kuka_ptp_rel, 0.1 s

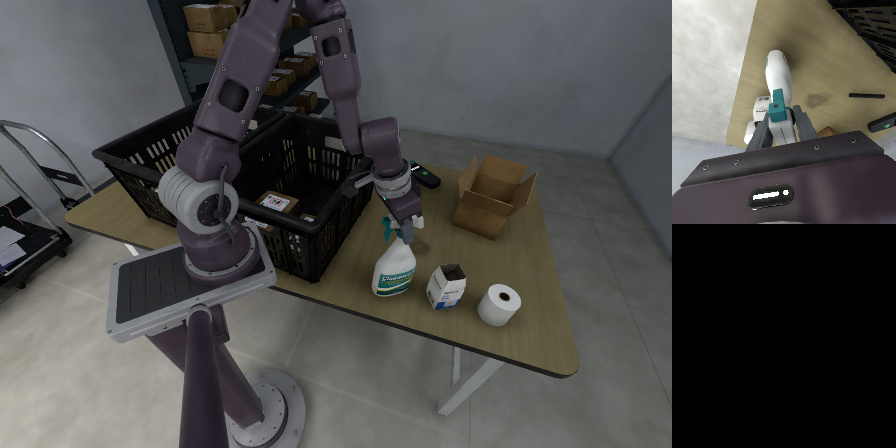R joints -22 35 -33 142 -56 -20 62, 479 -50 217, 31 -4 -95, 13 99 0, 33. Camera 146 -386 679, 31 64 -70, 90 -44 0

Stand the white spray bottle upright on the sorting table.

GRIP(0.0)
